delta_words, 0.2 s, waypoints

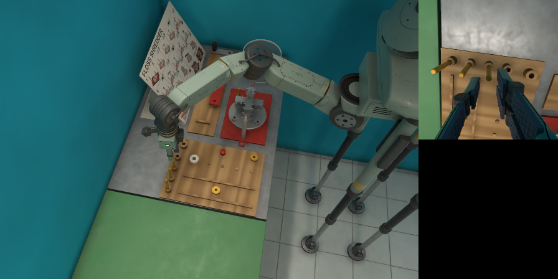R -131 1079 630, 0 100 0, 8 0 100, 25. Base. Camera 2009, 0 84 54, 100 0 0

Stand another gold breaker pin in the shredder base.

R left 1 away 1 B500500500
